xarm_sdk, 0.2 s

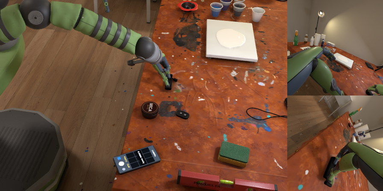R 817 114 31, 46 -6 -89, -1 100 -7, 23, tips 16 13 146, 15 69 143, 6 33 83. L 562 372 220, 70 -39 -60, -62 -75 -24, 118, tips 15 27 141, 23 -110 144, 6 -110 144. Camera 873 -955 953, -10 72 -69, 99 16 2
right.set_servo_cartesian([817.0, 114.2, 31.4, -175.7, 27.2, -177.6])
right.set_gripper_position(163)
right.move_thumb(15.7, 13.2, 146.4)
right.move_index(14.9, 68.5, 142.6)
right.move_middle(5.9, 33.3, 83.0)
left.set_servo_cartesian([562.2, 372.5, 219.8, -158.5, -50.2, -56.5])
left.set_gripper_position(850)
left.move_thumb(15.1, 27.5, 140.9)
left.move_index(23.2, -110.2, 143.8)
left.move_middle(6.1, -110.3, 143.7)

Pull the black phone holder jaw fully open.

right.set_servo_cartesian([816.6, 109.9, 28.2, -175.2, 27.1, -177.3])
right.set_gripper_position(305)
right.move_thumb(13.2, -6.2, 141.8)
right.move_index(15.4, 84.2, 143.6)
right.move_middle(6.1, 34.0, 82.9)
left.set_servo_cartesian([562.2, 372.5, 219.9, -158.3, -50.1, -56.6])
